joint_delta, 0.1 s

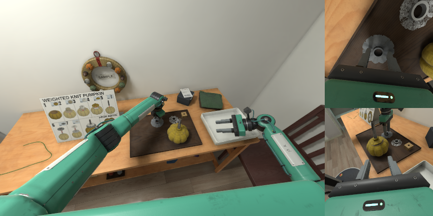R joints -6 45 8 99 -73 74 -75, 495 -369 181, 30 85 -43, 94 -34 -1, 48. L joints 56 -5 -62 41 -135 82 -14, 690 -35 41, 0 1 -100, -82 -57 -1, 45. Torso joints 771. Base. Camera 134 -11 762, 68 -7 -73, -11 -99 0

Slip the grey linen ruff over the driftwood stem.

L498492497475500483491500 B500500500
